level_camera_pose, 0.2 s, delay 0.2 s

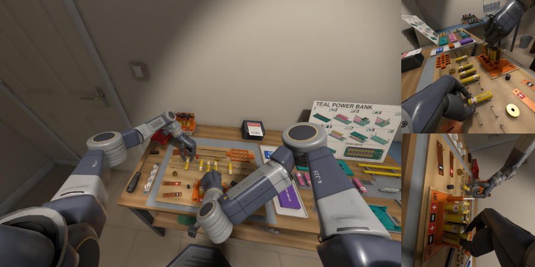R 74 536 253, 55 74 38, -56 0 83, 6, tips 13 32 124, 16 59 126, 6 45 62, -10 43 56, -22 42 50. L -68 588 419, -6 91 -41, -99 0 13, 6, tips 15 -32 125, 15 -63 126, 6 -43 74, -10 -40 66, -22 -39 60. Base. Camera 1459, 0 69 72, 100 0 0
R519634313555574538444500583006t500500500i500500500m500500500r500500500l500500500 L483647355494591459401500513006t500500500i500500500m500500500r500500500l500500500 B500500500

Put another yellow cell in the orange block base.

R519635314556574538444500583011t500496500i500504499l501500500 L483647355494591459401500513000t502483494i503518494m500500497r500500497l501500498
